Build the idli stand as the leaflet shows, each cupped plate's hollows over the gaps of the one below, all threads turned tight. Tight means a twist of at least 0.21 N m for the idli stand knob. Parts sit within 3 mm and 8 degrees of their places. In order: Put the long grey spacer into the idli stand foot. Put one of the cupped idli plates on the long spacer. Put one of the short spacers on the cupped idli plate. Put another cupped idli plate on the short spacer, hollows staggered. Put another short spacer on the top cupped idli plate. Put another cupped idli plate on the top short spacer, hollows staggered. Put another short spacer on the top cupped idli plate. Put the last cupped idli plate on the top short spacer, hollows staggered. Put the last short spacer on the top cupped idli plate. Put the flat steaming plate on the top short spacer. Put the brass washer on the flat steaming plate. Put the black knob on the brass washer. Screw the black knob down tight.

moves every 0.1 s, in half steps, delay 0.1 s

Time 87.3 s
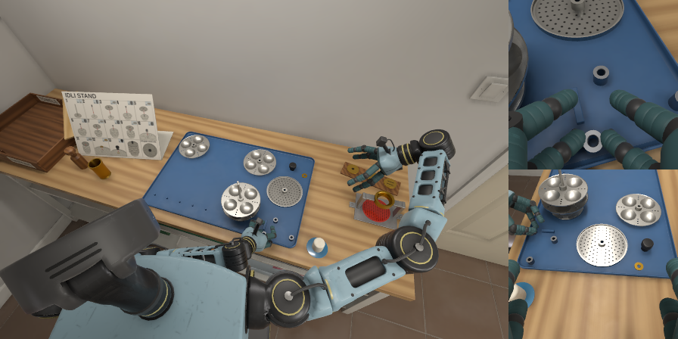C554 R571661364426565518524500597112t519434631i519566631m481566631r481434631e571635290 L499713337541566563584499446024t519520631i519480631m481486630r481514630e402698304

L478390520500524500500e491478542
L464376534500536500500e472472556
L454370542501546502500e461464565
L448370548503554501500e453458566
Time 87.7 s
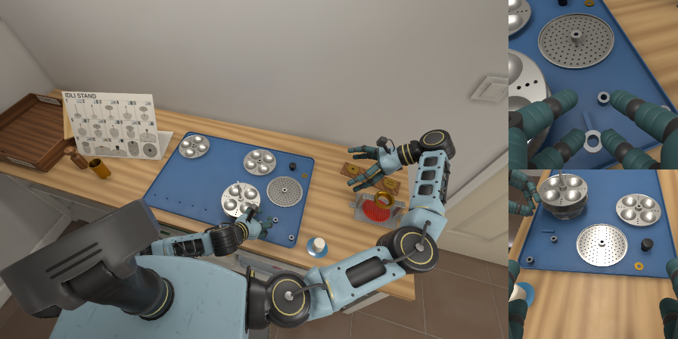C554 R571661364426565518524500597112t519434631i519566631m481566631r481434631e571635290 L494693342552566554573499432024t519520631i519480631m481486630r481514630e399694313

L443372552502560499500e449454567
L438376556502564499500
L434382562502566499500
L429398566502568499500
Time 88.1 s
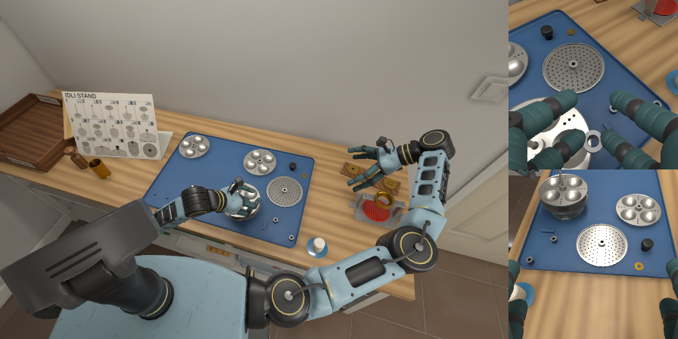C554 R571661364426565518524500597112t519434631i519566631m481566631r481434631e571635290 L487675350565566537549500413024t519520631i519480631m481486630r481514630e392688321

L426420570501564497500
L432452563499554498500
L443478552499542498500
L463494532499526498500
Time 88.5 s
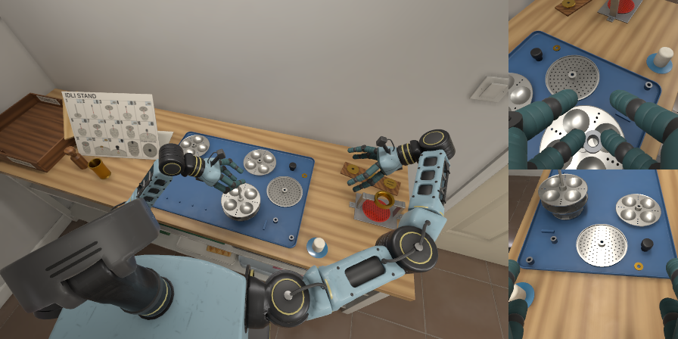C554 R571661364426565518524500597112t519434631i519566631m481566631r481434631e571635290 L476663361574566512516500401024t519520631i519480631m481486630r481514630e385680329

hold
hold
hold
hold
hold
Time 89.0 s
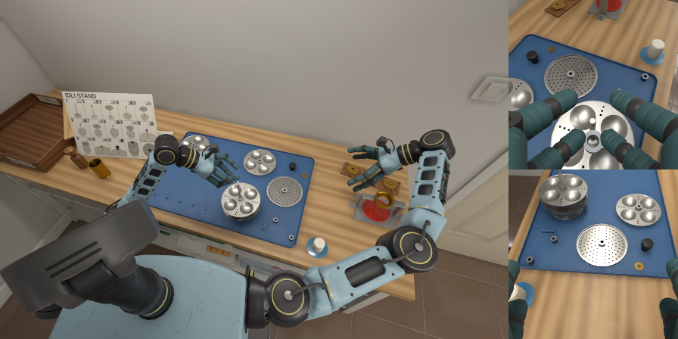C554 R571661364426565518524500597112t519434631i519566631m481566631r481434631e571635290 L473663364575566506508500400024t519520631i519480631m481486630r481514630e383678330

hold
L511500500
L524500501
L532500500
L532504500
L522510500
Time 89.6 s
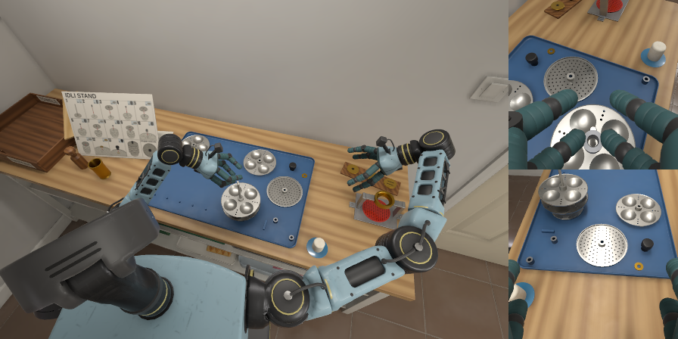C554 R571661364426565518524500597112t519434631i519566631m481566631r481434631e571635290 L477664364575566505508500400024t519520631i519480631m481486630r481514630e386677331

L510516498
L501522497
L497526497
L497540499
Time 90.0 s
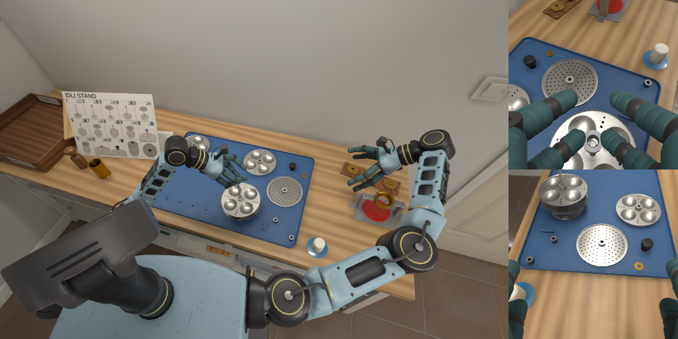C554 R571661364426565518524500597112t519434631i519566631m481566631r481434631e571635290 L479666364575566506508500400024t519520631i519480631m481486630r481514630e387678330

L497558499
L499580498
L499596496
L497596497
